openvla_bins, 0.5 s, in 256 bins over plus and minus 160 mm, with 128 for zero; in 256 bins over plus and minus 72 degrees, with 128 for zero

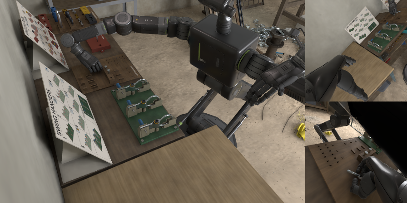R -315 -182 1393, 15 53 84, 82 40 -40, 9, tips 17 29 106, 18 63 107, 6 43 74, -10 40 66, -22 39 60. L 368 -21 807, -2 70 71, 98 -14 16, 96, tips 15 12 123, 21 -106 124, 4 -106 125, -13 -107 122, -28 -104 102. Base. Camera 861, 2 -71 -71

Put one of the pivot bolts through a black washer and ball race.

128 128 128 128 128 128 3 128 132 129 129 121 128 128 128 128 128 128 128 128 128 128 129 128 128 128 128 128 255 128 128 128 128 128 128 128 128 128 128 128 128 128 128 128 128 128 128
